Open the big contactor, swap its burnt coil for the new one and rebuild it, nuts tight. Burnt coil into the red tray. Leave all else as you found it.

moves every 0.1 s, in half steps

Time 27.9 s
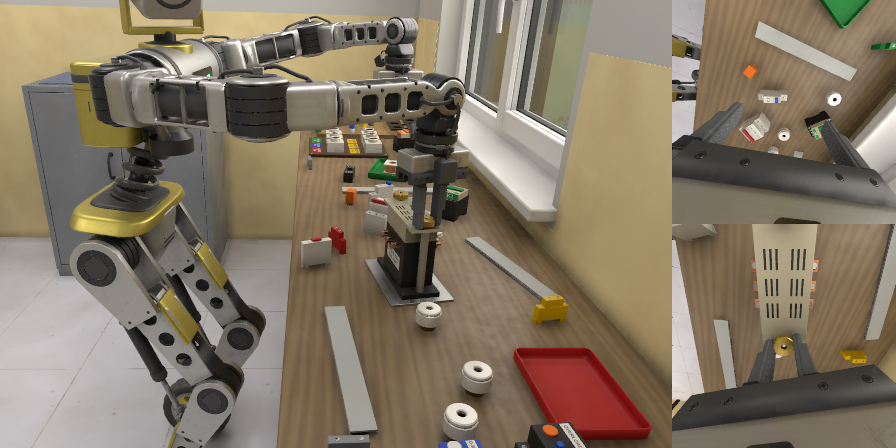C523 R542587465500600500585500553025e476533435 L538570584500600500597500523110e484525630

R500500500500386500500
R500500500500386500500
R500500500500386500500e500496500
R500500500500386500500
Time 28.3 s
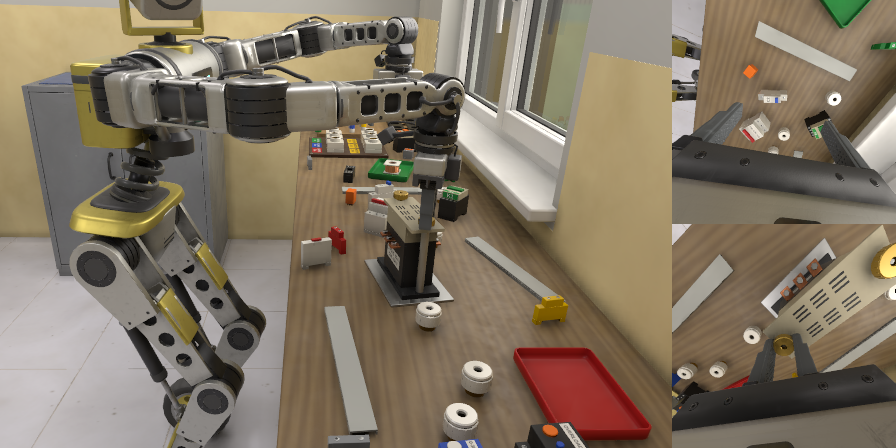C523 R542587465500600500517500598025e476534435 L538570583500600500597500523110e484525630

R500500500500384500500
R500500500500386500500
R500500500500386500500
R500500500500386500500e503498501
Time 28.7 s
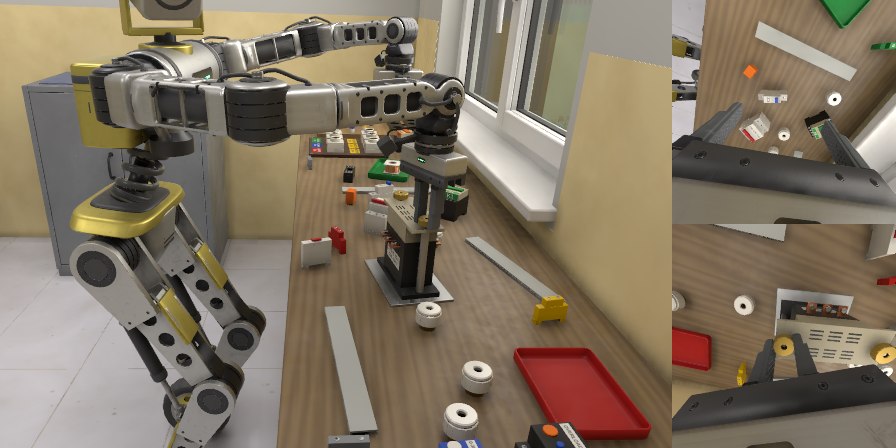C523 R542587465500600500439500579025e476535435 L538570583500600500597500523110e484525630

R500500500500386500500
R500500500500386500500
R500500500500386500500
R500500500500386500500e497496499
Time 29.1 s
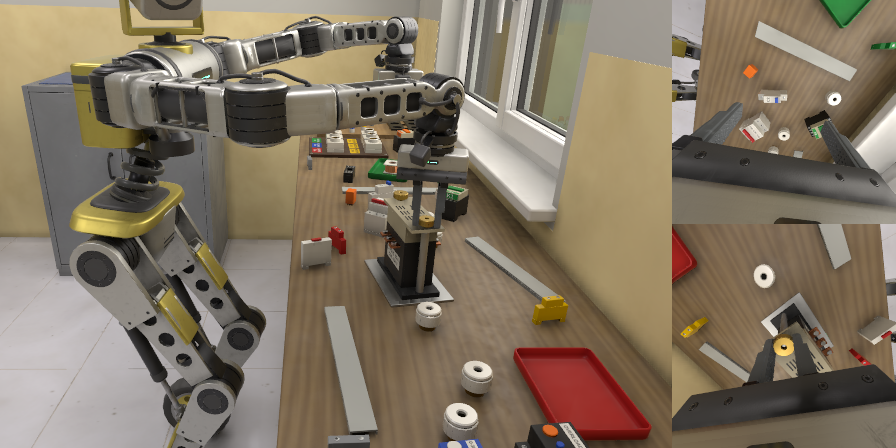C523 R542587465500600500400500508025e476535435 L538570583500600500597500523110e484525630

R500500500500386500500
R500500500500386500500
R500500500500386500500
R500500500500386500500e500500500
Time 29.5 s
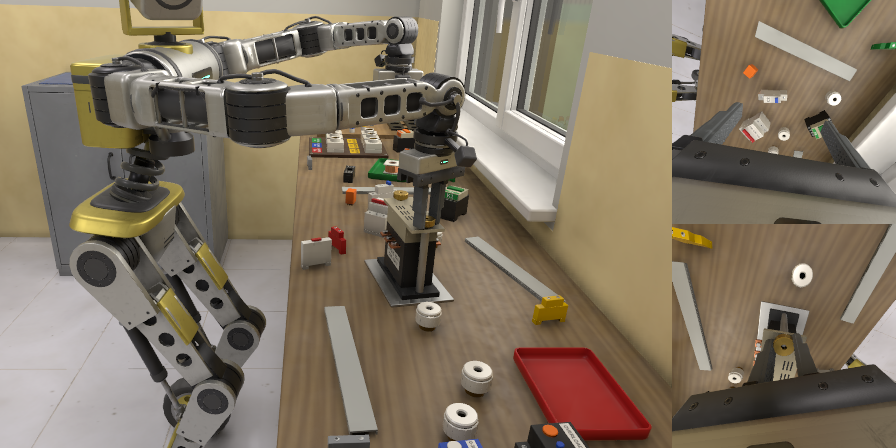C523 R542587465500600500427500432025e476535435 L538570583500600500597500523110e484525630

R500500500500386500500
R500500500500384500500
R500500500500384500500e501496502
R500500500500394500511
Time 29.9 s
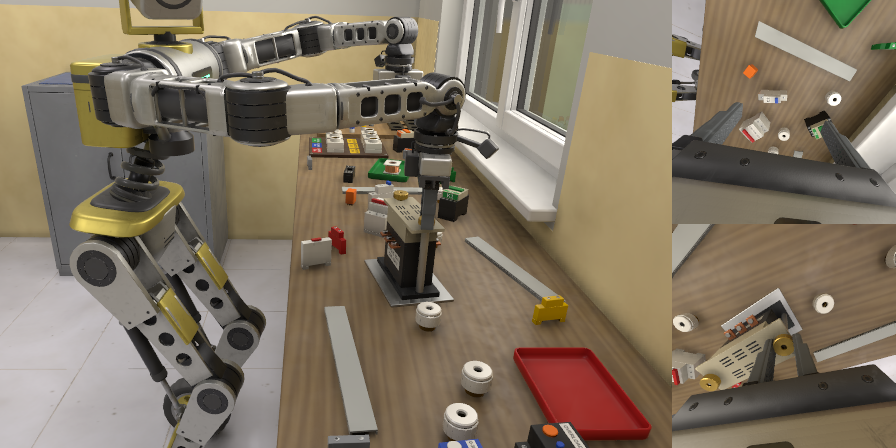C523 R542587465500600500501500400025e476535435 L538570583500600500597500523110e484525630

R500500500500432500500
hold
hold
hold
hold
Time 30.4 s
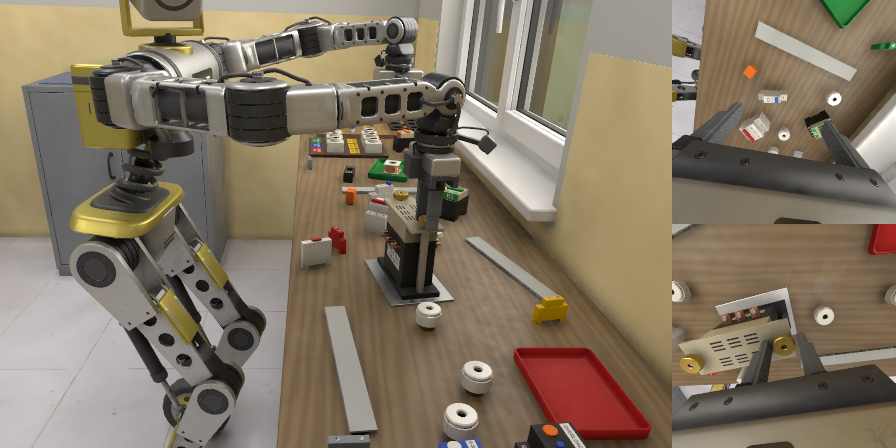C523 R542587465500600500521500402036e476535435 L538570583500600500597500523110e484525630

R500500500500546500500
R500500500500592500500
R500500500500612500500e500494500
R500500500500612500500
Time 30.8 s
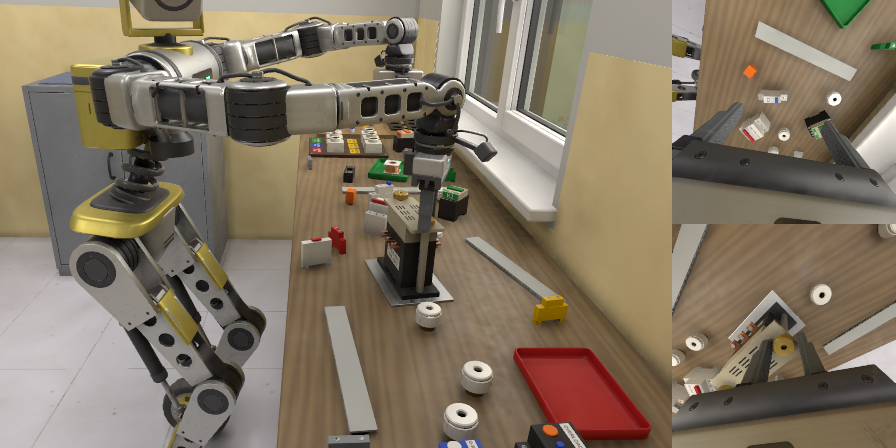C523 R542587465500600500460500409036e476535435 L538570583500600500597500523110e484525630

R500498500500612500500
R500500500500612500500
R500500500500614500500
R500500500500614500500e503496501
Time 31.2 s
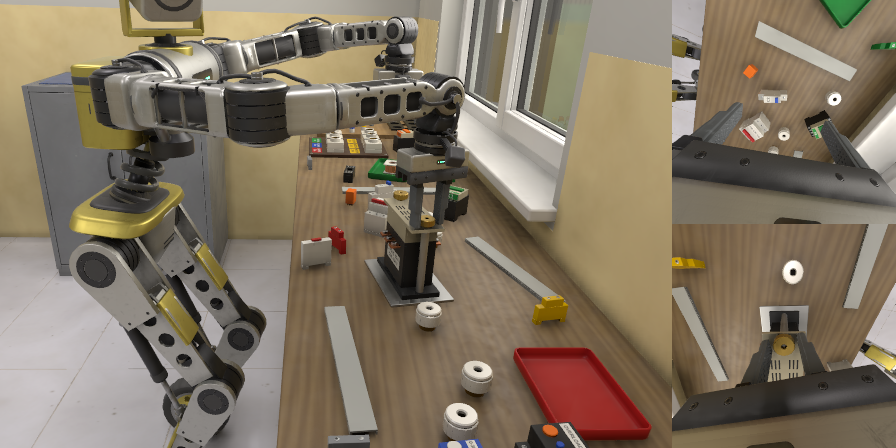C523 R542587465500600500405500468036e476535435 L538570583500600500597500523110e484525629

R500500500500614500500
R500500500500612500500
R500502500500612500500e500500500
R500500500500614500500
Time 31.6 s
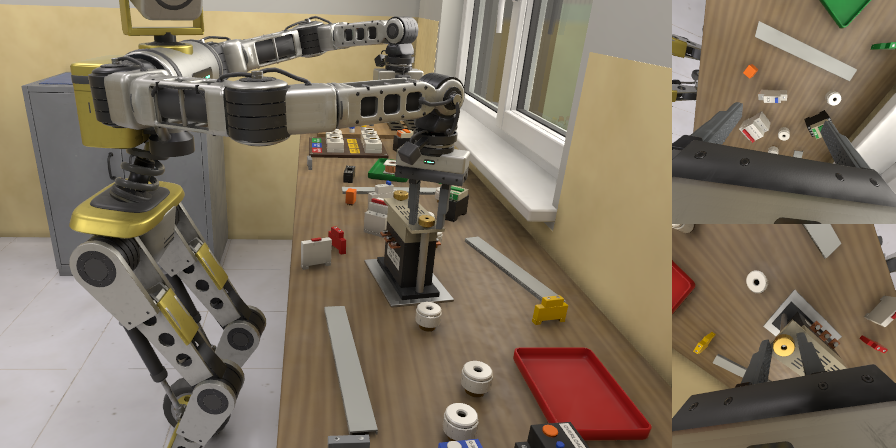C523 R542587465501600500412501547036e476534435 L538570583500600500597500523110e484525630

R500498500500614500500
R500500500501612502500e498496501
R500500500500612500500
R500500500500614500500
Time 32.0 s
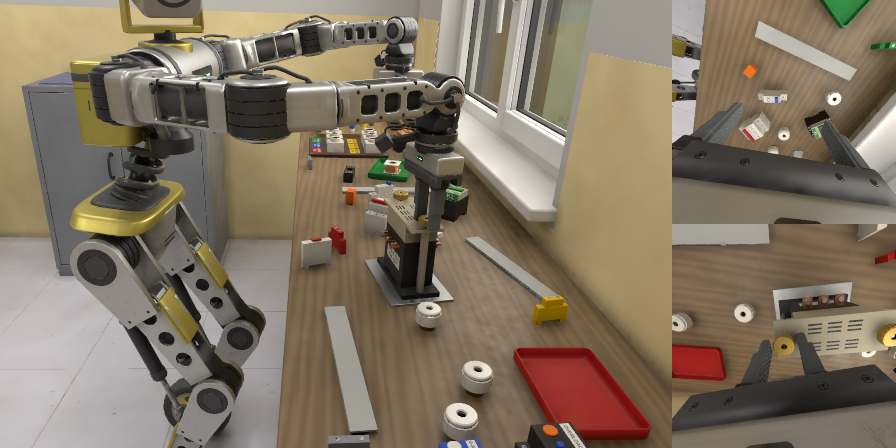C523 R542587465500600499475501597036e476534435 L538570583500600500597500523110e484524630

R500502500500614500500e501496502
R500500500500614500500
R500498500500612500500
R500498500502612499500
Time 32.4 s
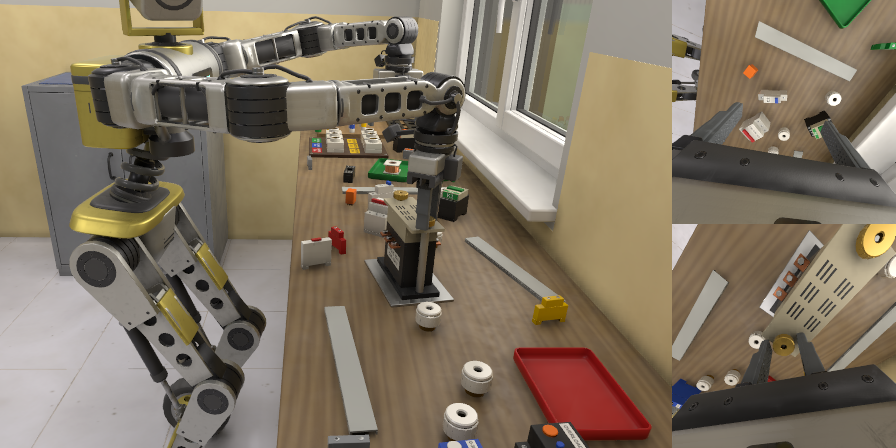C523 R542587465500600500554500584036e476533435 L538570583500600500597500523110e484525630

R500500500500612500500e497498499
R500502500500614500500
R500500500500614500500
R499500498500614500500e500494500
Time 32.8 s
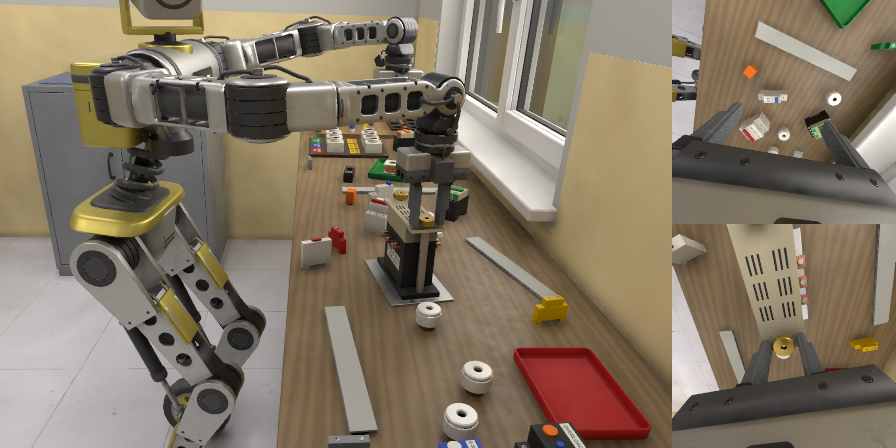C523 R542587465500600500599500517036e476534435 L538570583500600500597500523110e484525630

R499500498500612500500
R501500502500604500500
R501500502500568500500
R500500500
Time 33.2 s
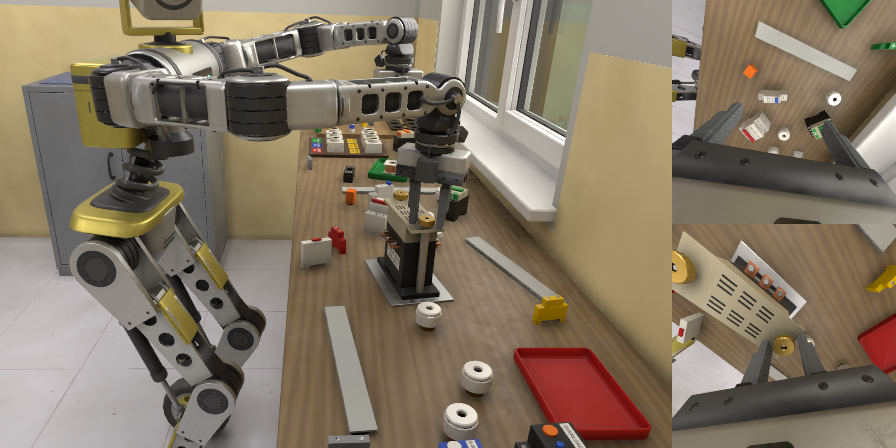C523 R542587465500600500591500458036e476533435 L538570583500600500597500523110e484525630

hold
R500500500500500500464
hold
hold
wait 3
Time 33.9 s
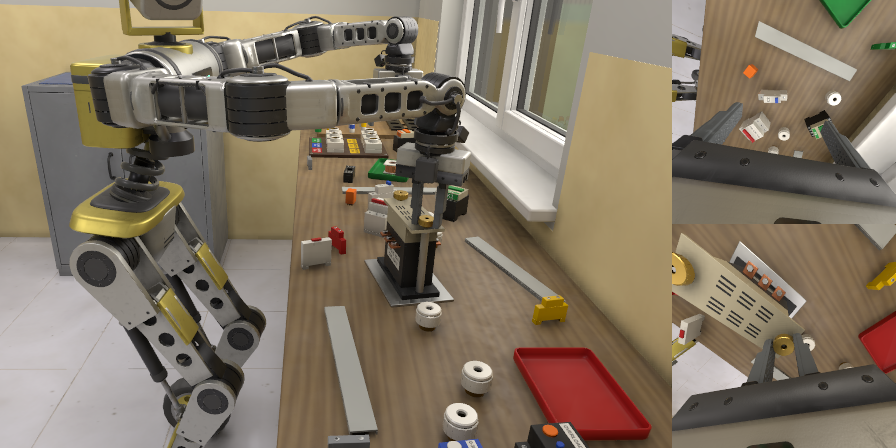C523 R542587465500600500590500457026e476533435 L538570583500600500597500523110e484525630

R500500500500454500500
R500500500500408500500e500500500
R500500500500388500500
R500500500500388500500
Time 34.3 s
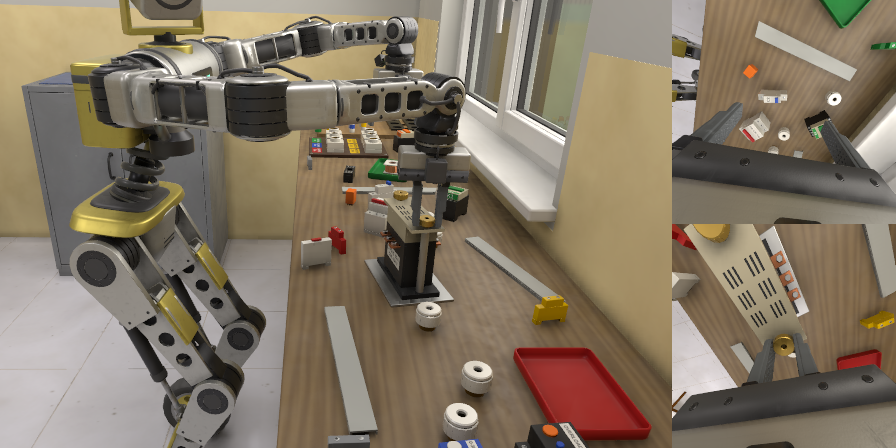C523 R542587465500600500600500508026e476533435 L538570583500600500597500523110e484525630

R500500500500386500500e500498500
R500500500500386500500
R500500500500386500500
R500500500500388500500
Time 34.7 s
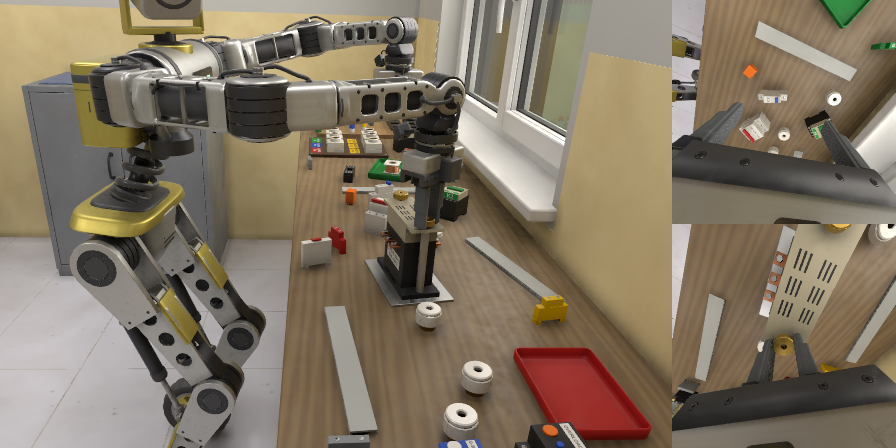C523 R542587465500600500561500579026e476534435 L538570583500600500597500523110e484525630

R500500500500388500500e500498500
R500500500500386500500
R500500500500386500500
R500500500500386500500
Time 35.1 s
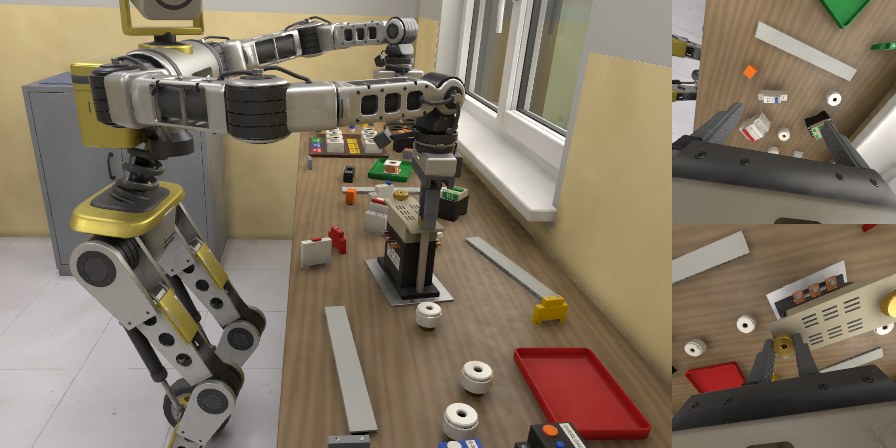C523 R542587465500600500483500599026e476534435 L538570583500600500597500523110e484525630

R500500500500388500500e500496500
R500500500500388500500
R500500500500386500500
R500500500500386500500
